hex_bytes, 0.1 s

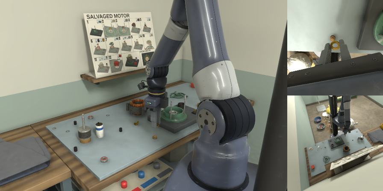R 47 436 851, 0 100 0, 49 0 87, 24. Base. Camera 514, 0 35 94, 100 0 0

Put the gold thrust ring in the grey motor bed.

7F38B971C800800800FFF800800800
